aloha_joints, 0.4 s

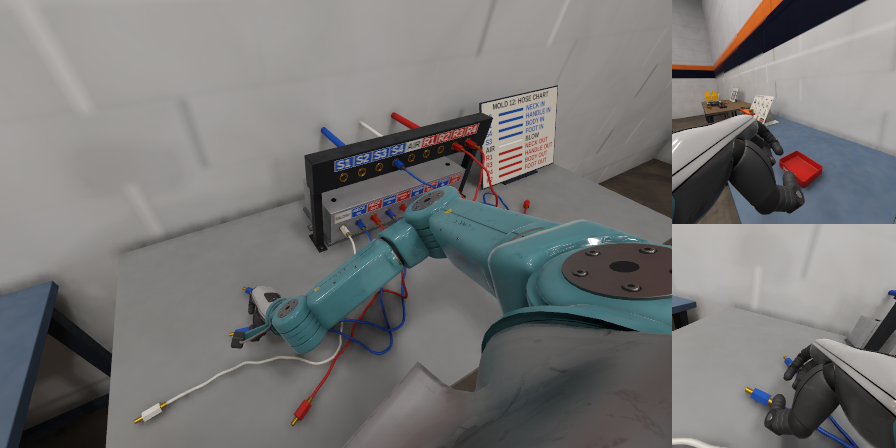R joints 60 40 -102 110 -1 -69 137, 466 -128 872, 28 38 -88, 88 -47 8, 14, tips 17 26 106, 17 67 108, 6 43 74. L joints -32 38 38 134 22 -50 79, 394 475 1063, 67 -21 -71, -52 -81 -25, 17, tips 17 -25 106, 17 -70 107, 6 -44 74. Torso joints 386. Base. Head -42 42. Camera 106 -56 1449, 55 -50 -67, -67 -74 0
[-0.562, 0.669, 0.661, 2.342, 0.386, -0.874, 1.376, 0.17, 0.017, -0.025, 0.106, 0.017, -0.070, 0.107, 0.006, -0.044, 0.074, 1.050, 0.700, -1.783, 1.928, -0.021, -1.196, 2.384, 0.15, 0.017, 0.026, 0.106, 0.017, 0.067, 0.108, 0.006, 0.043, 0.074, 0.386, 0.000, 0.000, 0.000, -0.731, 0.734]

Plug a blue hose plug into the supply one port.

[-0.563, 0.669, 0.663, 2.343, 0.388, -0.874, 1.376, 0.17, 0.017, -0.025, 0.106, 0.017, -0.070, 0.108, 0.006, -0.043, 0.074, 1.028, 0.681, -1.785, 1.883, -0.046, -1.171, 2.399, 0.15, 0.017, 0.026, 0.106, 0.017, 0.067, 0.108, 0.006, 0.043, 0.075, 0.385, 0.000, 0.000, 0.000, -0.728, 0.734]
